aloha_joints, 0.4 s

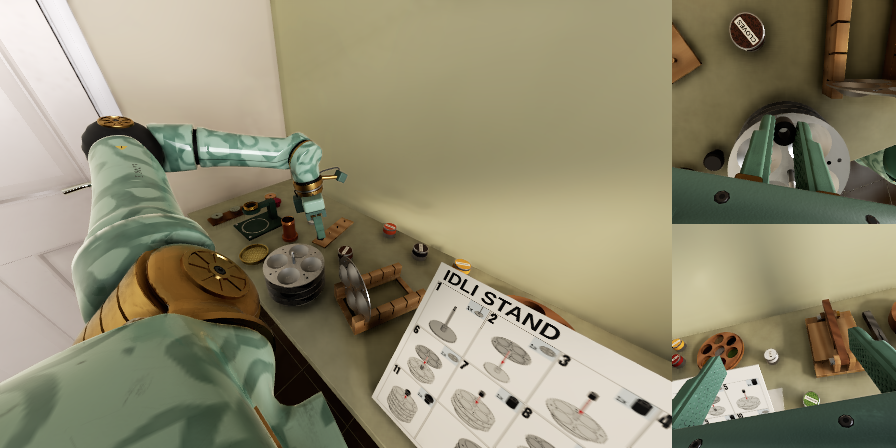R joints 30 110 19 135 -105 64 29, 440 -296 454, 85 18 -50, 22 -98 1, 110. L joints 51 109 -50 113 -99 83 -38, 354 515 179, 14 -9 -99, -35 -94 3, 18. Torso joints 283. Base. Head 59 34. Camera 135 75 537, 43 70 -56, 85 -52 0
[0.896, 1.907, -0.867, 1.968, -1.727, 1.454, -0.656, 0.16, 0.519, 1.925, 0.330, 2.357, -1.827, 1.118, 0.498, 1.00, 0.283, 0.000, 0.000, 0.000, 1.022, 0.599]

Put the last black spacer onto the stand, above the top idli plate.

[1.097, 2.235, -1.140, 2.190, -1.553, 1.231, -0.740, 0.00, 0.516, 1.927, 0.331, 2.356, -1.826, 1.116, 0.500, 1.00, 0.283, 0.000, 0.000, 0.000, 1.021, 0.598]
